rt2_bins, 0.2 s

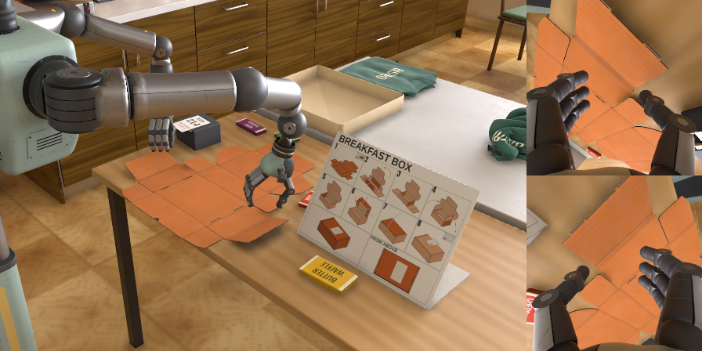R 577 -238 80, -27 15 -95, -78 55 30, 69, tips 0 -44 145, 23 42 146, 0 42 146, -23 42 146. L 577 218 78, -23 -29 -93, 79 50 -35, 69, tips 0 44 145, 23 -43 147, 0 -43 147, -23 -43 146. Base. Camera -434 -1274 1011, 60 62 -51, 72 -70 0

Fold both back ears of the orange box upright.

0 136 133 123 121 126 170 114 128 128 128 128 128 128 128 128 128 128 128 128 136 125 122 130 122 85 114 128 128 128 128 128 128 128 128 128 128 128 128 128 128 128
